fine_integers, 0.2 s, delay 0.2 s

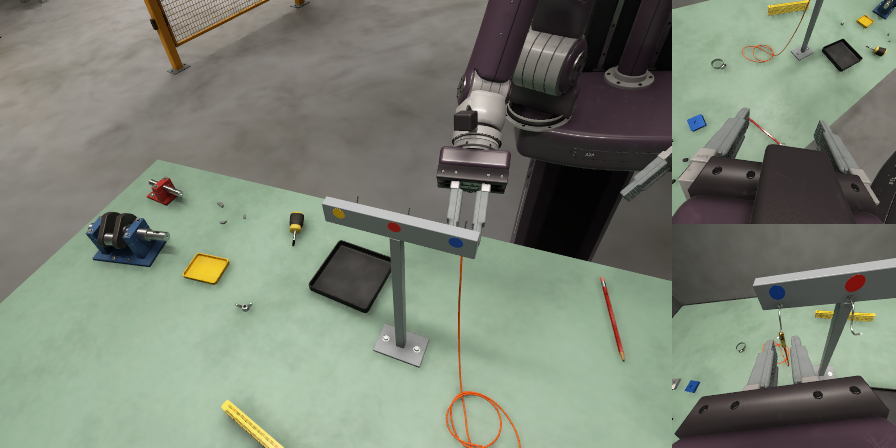R 455 -331 283, 87 -8 -49, -9 -100 0, 22. L 333 -43 227, 38 -64 -67, -86 -51 0, 94. Camera 874 -365 752, -65 -23 -72, -20 97 -13
45465,-33062,28281,26723,-1257,15628,2196,33336,-4276,22656,22231,-12584,9877,9400

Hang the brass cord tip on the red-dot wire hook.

46132,-33209,27975,26679,-1252,15670,2208,33318,-4270,22653,22220,-12583,9886,9400
